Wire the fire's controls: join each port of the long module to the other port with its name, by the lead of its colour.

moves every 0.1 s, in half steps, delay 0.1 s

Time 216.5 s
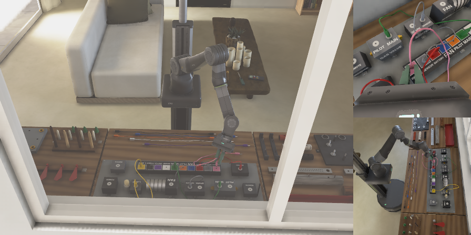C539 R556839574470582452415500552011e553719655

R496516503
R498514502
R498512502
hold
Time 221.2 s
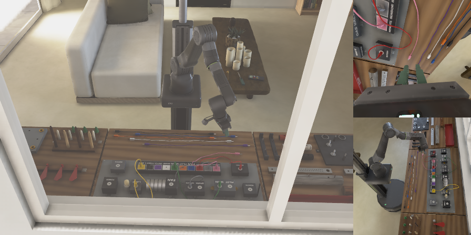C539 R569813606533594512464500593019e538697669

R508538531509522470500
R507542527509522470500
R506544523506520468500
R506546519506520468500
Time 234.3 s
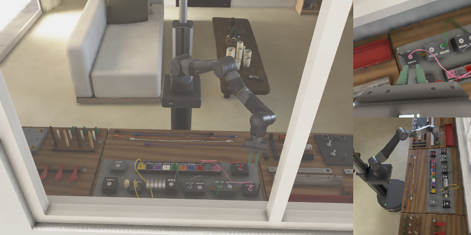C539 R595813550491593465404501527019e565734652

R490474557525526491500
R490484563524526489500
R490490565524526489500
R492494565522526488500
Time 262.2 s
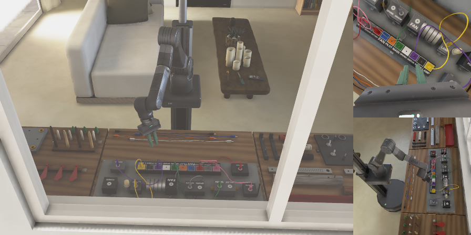C539 R472813586520594474422500437019e492697665

R481478552523480522500
R481488559521480523500
R479494563521478525500
R479500561521478525500
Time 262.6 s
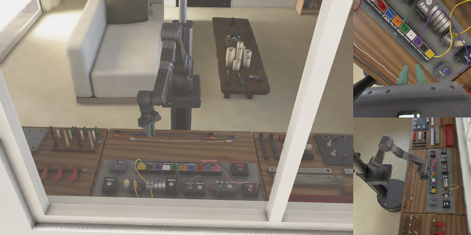C539 R468808597507600493434500425019e495694669

R481504561519480525500
R479508561517480527500
R479510561517480527500
R481514561515480528500
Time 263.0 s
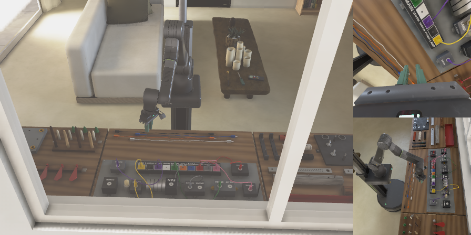C539 R463809610487599507447499415019e499692671

R481516559515478528500
R480520557513478528500
R480526555512480530500
R481534552512480530500
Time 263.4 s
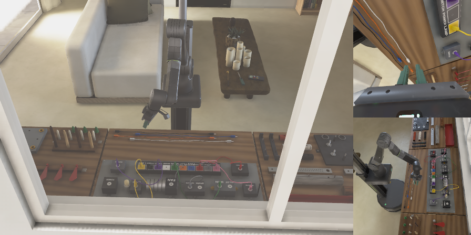C539 R458812623465593514461500408019e501691672

R483538548510480531500
R486544543508478531500
R487548537508478531500
R490554530506480531500
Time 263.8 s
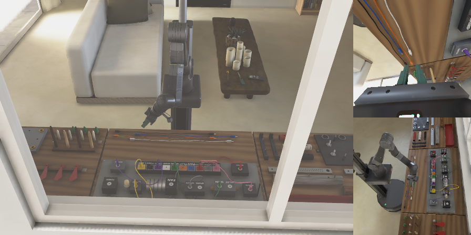C539 R454821633442581514476500403019e503694667

R490558524504480530500
R493560518503480528500
R496560513501482526500
R499552506499486518500
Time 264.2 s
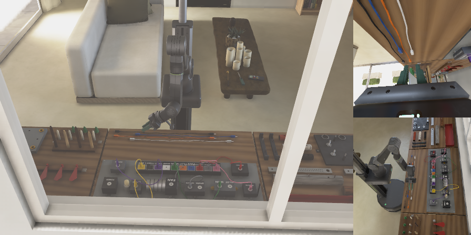C539 R452834639424565507491500400019e501708653

R499536504500492510500
R499516504
R500504502
hold
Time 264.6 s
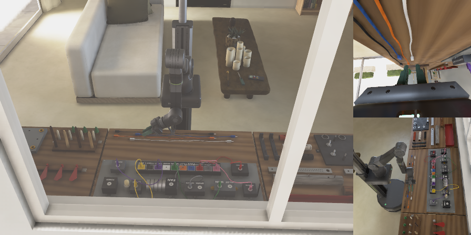C539 R452842639418557502498500400019e500719645

hold
hold
R484504503
R466510502
R452516503
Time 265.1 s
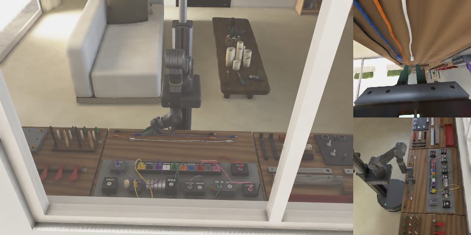C539 R451843639418557501498500400019e498719645

R443518503500502500500
R442520503
R448522504
R468526504
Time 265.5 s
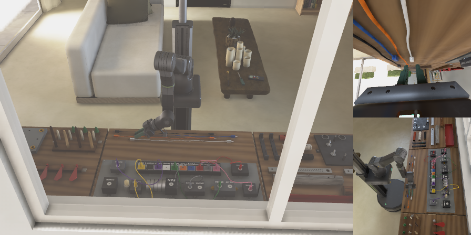C539 R439847640418557502497500400019e485723645

R488528502
R498522500
R500512502
hold
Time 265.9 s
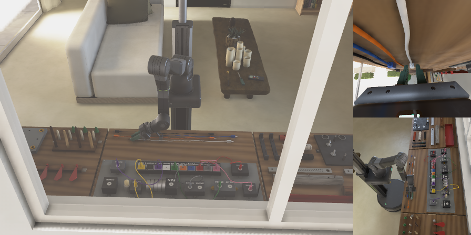C539 R434853640418557502497500400019e479729643

hold
R500502502500500500482
hold
hold
hold
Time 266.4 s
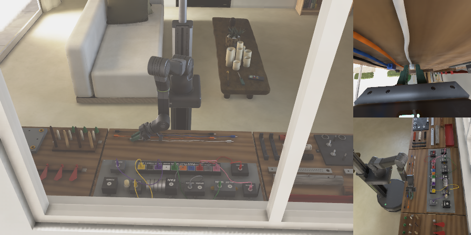C539 R434853640418557502497500400013e479729643

hold
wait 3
R502486502499502496500
R502466500499506494500
R504442499498512488500
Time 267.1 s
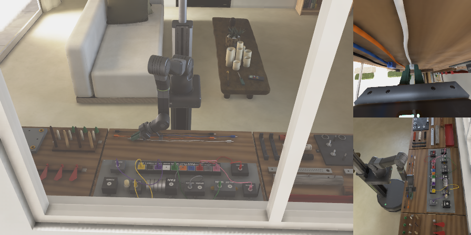C539 R434851640419558503496500400011e479728644

R507428497499516482500
R511422492497522476500
R513424485495524474500
R519426480495524472500
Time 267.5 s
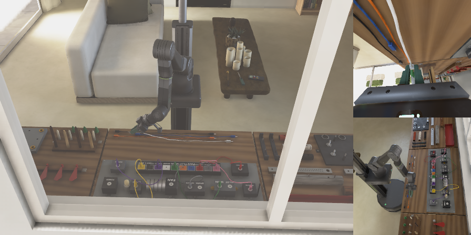C539 R436836638430570512482500402011e486711654

R524430475493526473500
R529436470491526473500
R532442465491526473500
R538448462489526474500
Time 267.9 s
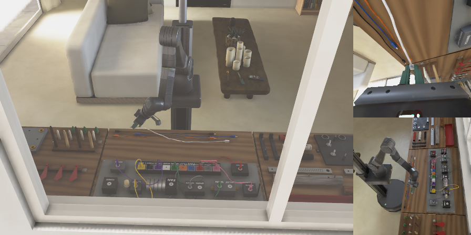C539 R441821631448584519464499407011e493697665

R541454458489526474500
R544462453487524474500
R545468449485524474500
R547474448483526477500
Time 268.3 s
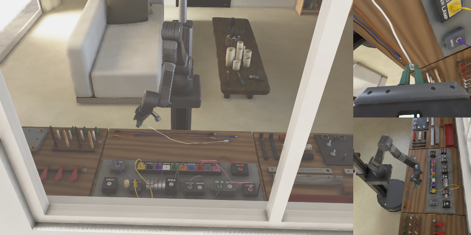C539 R450812621470594518447499415011e496693670

R549478446483526477500
R548484444481524477500
R548490444480524479500
R548494444480526479500
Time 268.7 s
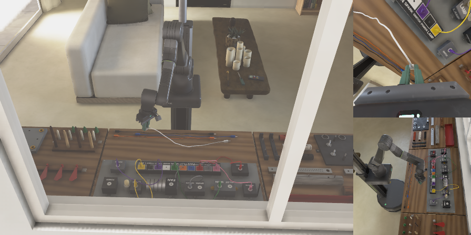C539 R461808609489599509432500427011e497693670

R550498444478526480500
R550502444476524482500
R548506444476524482500
R547514446477524484500
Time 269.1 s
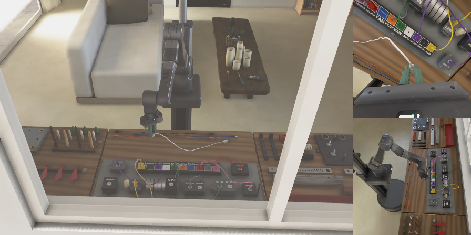C539 R472808596504600494419499441011e498694669

R545522449475526484500
R544530451473526487500
R540538454473524487500
R535550461473524489500
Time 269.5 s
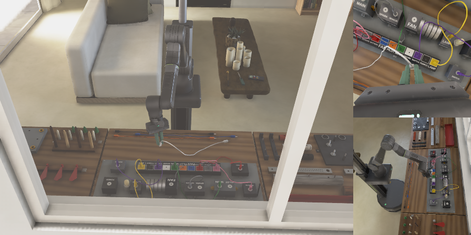C539 R481814584512596474409500458011e500696666

R529560468474524491500
R522570477476520492500
R515574485483514495500
R509562492489508498500
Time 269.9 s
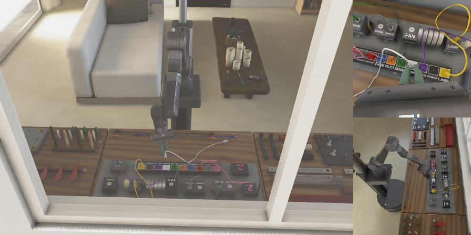C539 R487828577512588455404500474011e501702659

R504542497496504499500
R500520502
hold
hold
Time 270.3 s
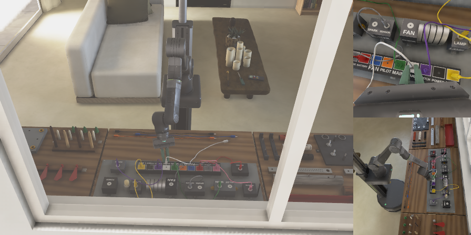C539 R488836576512587452403500476011e501707653

hold
R502510502
R502524502
R500526502
R500520502
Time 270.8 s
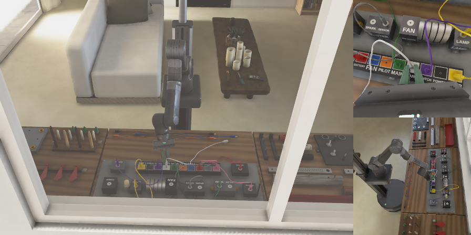C539 R488840576512587452403500476011e501709652

R501518504
R501518504
hold
hold
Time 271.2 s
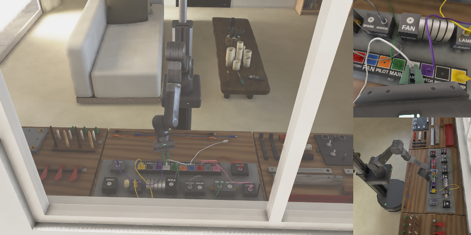C539 R488842576512586451403500476011e500711650

hold
R500520502
R502530500
R501540496
R503548493502500502500
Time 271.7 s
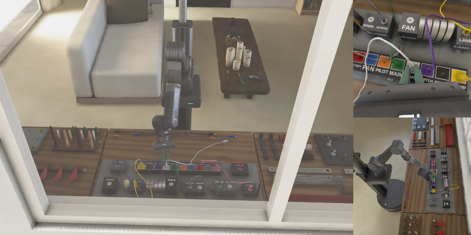C539 R488842576512586450403500476011e500712650

R503550493
hold
hold
R501548496504500499500
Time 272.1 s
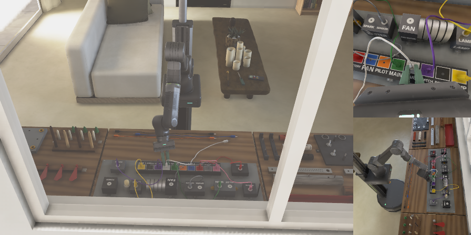C539 R488843576512585448403499476011e499713649

R499504496500500500500
hold
hold
hold
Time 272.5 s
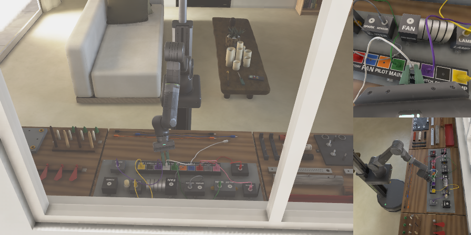C539 R488843576512584448403500476011e499712650

hold
R499496494
R499490496500500500500
R499480496
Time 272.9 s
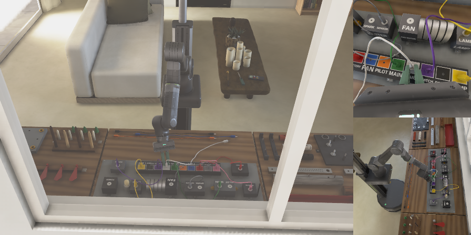C539 R488843576512585448403500476011e499712650

R499470496
R499460496
R499452496
R499450496
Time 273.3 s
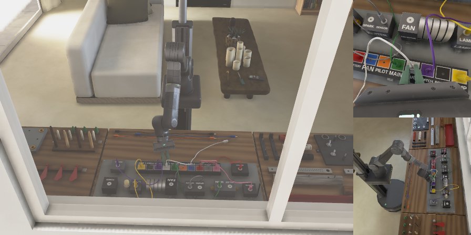C539 R488843576512586450403500476011e500711651

hold
hold
hold
hold
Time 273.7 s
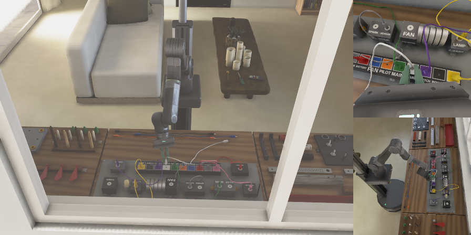C539 R488837575512584448403500476011e500708653

hold
R501498504
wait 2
R501510506494500499500
R502522510489500496500
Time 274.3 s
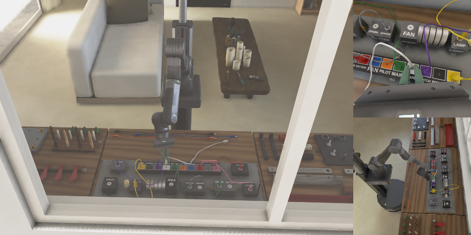C539 R488837576512584447403499476011e500708653

R500524508491500496500
R499520504496500499500
R500518502498500500500
R501520504
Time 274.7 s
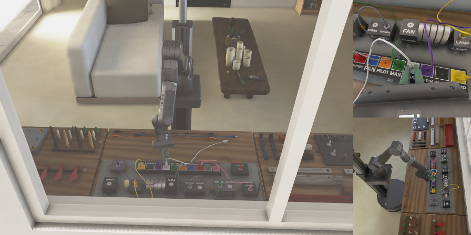C539 R488841576514580442403500476011e496710652

hold
R499510506
hold
hold
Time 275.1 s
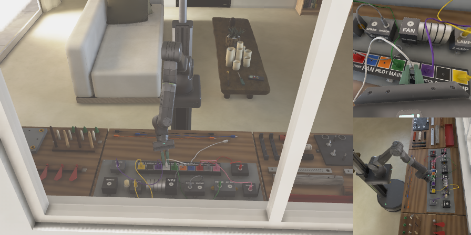C539 R488843576514580441403500476011e495711651

R500520502
R500530500
R502538498
R501546496
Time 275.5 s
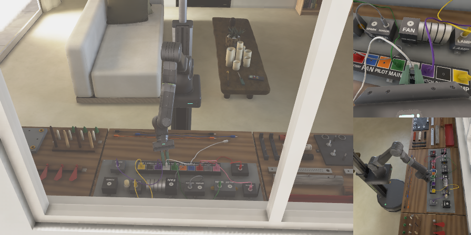C539 R488843576514579441403500476011e495712650

R501538496
R501538496
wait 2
R500518500504500499500
R501500504502500500500
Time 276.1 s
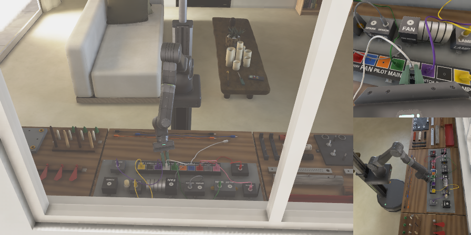C539 R488844576514579441403499476011e494714649

R501496504
hold
hold
R499496504500500500510
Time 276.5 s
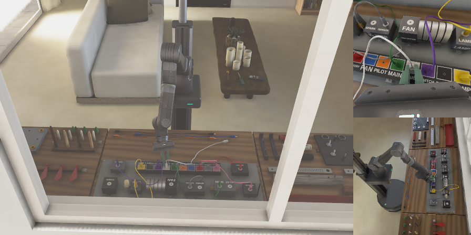C539 R488844576514580441403500476011e495713650

R499496504500500500508
hold
hold
hold
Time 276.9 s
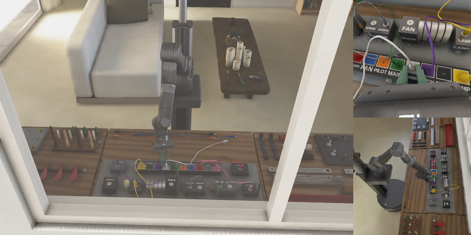C539 R488844576514580441403500476021e494712650

hold
hold
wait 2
R500486510
R497468519
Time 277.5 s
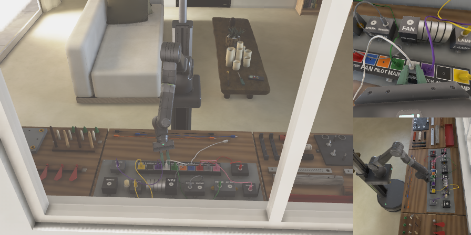C539 R488844577514580441403500476019e494712650

R493442528500502500500
R492424534504504501500
R495422529511510502500
R499428518517516503500
